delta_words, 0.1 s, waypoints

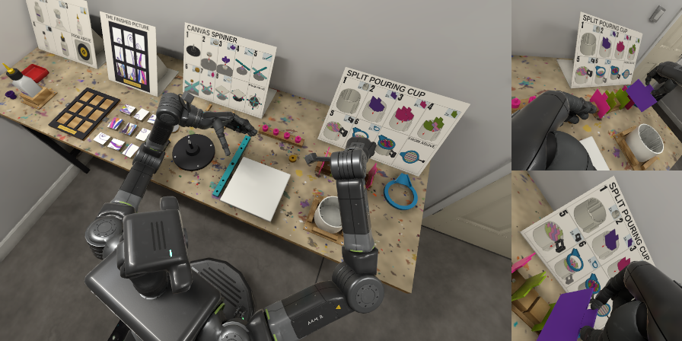R 301 683 394, 39 92 2, 30 -15 94, 12, tips 15 27 125, 15 63 126, 7 45 63, -10 42 56, -22 42 51. L -58 636 441, 62 46 -64, -66 -13 -74, 96, tips 15 12 123, 21 -106 124, 4 -106 125, -13 -107 122, -28 -104 102. Camera 899, -2 88 47, 100 2 0

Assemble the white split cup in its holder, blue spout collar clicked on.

R left 5 up 4 near 15 tipnear 1 ccw 10 close 12t501513497i501488497m500500500r500500500l501499500 L right 1 tipaway 0
